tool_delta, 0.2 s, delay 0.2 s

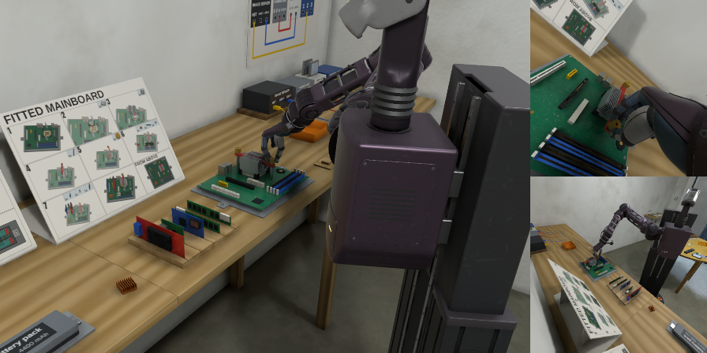R 49 571 1299, 0 100 0, -77 0 63, 8, tips 8 28 104, 21 46 105, 5 51 105, -9 36 47, -18 35 43. Base. Camera 651, 2 43 90, 100 -5 0

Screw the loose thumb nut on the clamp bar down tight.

R500501500500500554492t512521491i497491496m499487494r500500500l500500500 B500500500
